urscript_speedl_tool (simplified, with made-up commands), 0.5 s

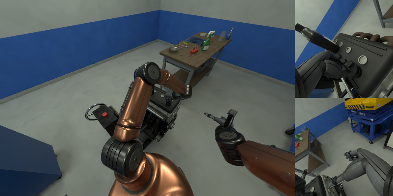R 326 419 245, -13 45 88, 93 35 -4, 81, tips 13 -10 103, 18 89 104, 3 90 105, -11 90 102. L 177 619 514, 0 100 0, 67 0 -74, 3, tips 12 -32 104, 20 -47 105, 5 -48 105, -8 -35 48. Camera 1605, 0 75 66, 100 0 0

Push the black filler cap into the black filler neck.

right: speedl(in_tool([0.000, 0.000, 0.000, 0.00, 0.00, 0.00]), a=5)
right: rq_move(0)
right: set_thumb([0.000, 0.000, 0.000])
right: set_index([0.000, 0.000, 0.000])
right: set_middle([0.000, 0.000, 0.000])
right: set_ring([0.000, 0.000, 0.000])
left: speedl(in_tool([0.000, -0.001, -0.009, 0.00, 0.00, 0.00]), a=5)
left: rq_move(255)
left: set_thumb([-0.013, 0.078, 0.052])
left: set_index([0.009, -0.042, 0.022])
left: set_middle([0.001, -0.042, 0.026])
left: set_ring([0.000, 0.000, 0.000])
